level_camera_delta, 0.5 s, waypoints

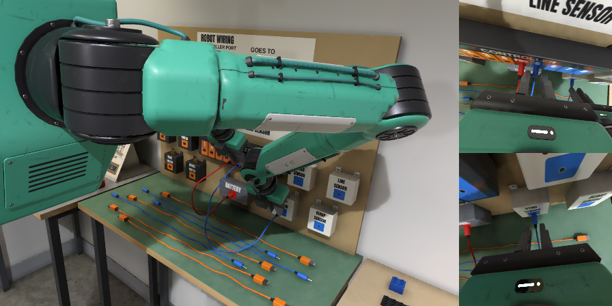R 156 483 852, 35 82 45, 79 0 -61, 18. L 43 376 962, 36 81 47, 78 1 -62, 22. Base. Camera 1385, 2 35 94, 100 -5 0

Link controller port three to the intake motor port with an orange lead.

R474487410500549501503 L361475490500452499503 B500500500
